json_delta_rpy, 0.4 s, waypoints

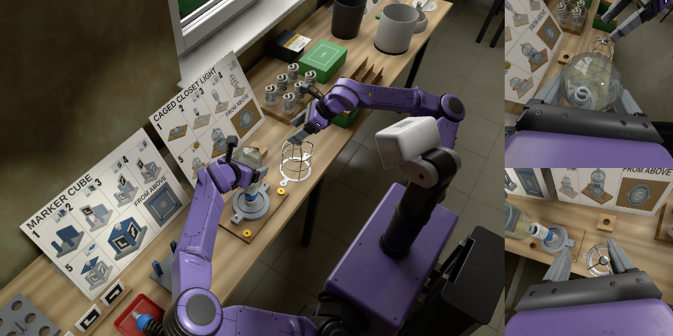R 472 -248 218, 54 30 -78, 44 -89 -4, 67. L 490 -45 237, 11 -81 -58, -99 -14 0, 83. Base. Camera 28 540 1153, 38 -49 -78, -79 -61 -1

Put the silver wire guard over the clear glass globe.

{"right": {"position": {"x": -12.5, "y": -55.5, "z": 7.4}, "rotation": {"roll": 5.4, "pitch": -12.5, "yaw": 37.0}}, "left": {"position": {"x": 6.1, "y": -16.8, "z": -83.0}, "rotation": {"roll": -0.4, "pitch": -0.3, "yaw": 0.4}, "grip": 0.82}, "base": {"forward": -0.2, "left": 0.0, "turn_left": 0.0}}
